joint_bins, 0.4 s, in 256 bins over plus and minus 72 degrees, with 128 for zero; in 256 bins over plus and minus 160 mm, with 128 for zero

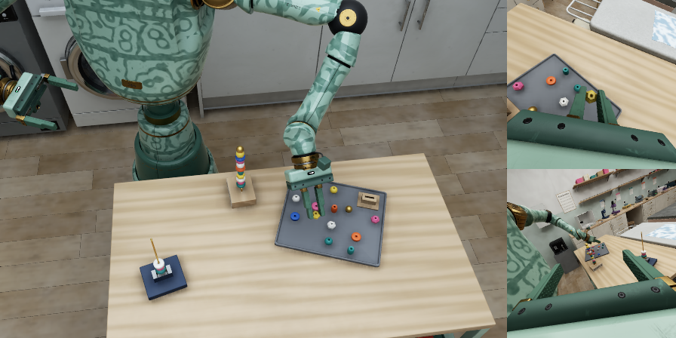R joints 23 55 -39 120 146 -50 124, 344 -82 317, 2 100 -7, 99 -3 -14, 110. L joints 39 89 -86 108 10 -46 -54, 369 566 111, 62 36 -70, 50 -87 0, 20. Torso joints 474. Base. Camera 1075 565 1204, -59 -14 -80, -23 97 0

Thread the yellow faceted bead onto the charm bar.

128 128 128 128 128 128 128 255 147 114 127 143 158 92 123 35 129 128 128 128
